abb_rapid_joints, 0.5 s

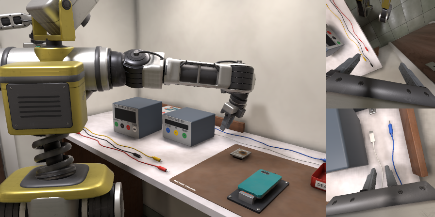R joints 121 100 -133 75 -71 68 111, 336 -595 47, 29 24 -93, 65 -76 0, 25. L joints 118 42 -93 110 -65 97 -111, 377 146 283, 0 0 -100, 0 100 0, 110. Torso joints 384. Base. Camera -759 -220 435, 96 -9 -26, -10 -100 0
T_ROB_R: MoveAbsJ [121.3,99.9,-133.2,74.9,-70.8,67.8,110.6], vmax, fine, tool0;
T_ROB_R: g_MoveTo 25.1;
T_ROB_L: MoveAbsJ [117.9,41.7,-93.3,109.9,-65.1,97.1,-110.7], vmax, fine, tool0;
T_ROB_L: g_MoveTo 110.0;
Set_torso [383.8];
Set_base [0.0,0.0,0.0];

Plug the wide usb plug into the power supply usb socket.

T_ROB_R: MoveAbsJ [109.2,95.3,-133.2,72.2,-61.1,58.6,105.9], vmax, fine, tool0;
T_ROB_L: MoveAbsJ [117.8,41.8,-93.4,110.0,-65.2,97.0,-110.7], vmax, fine, tool0;
Set_torso [384.7];
Set_base [0.1,0.0,0.0];
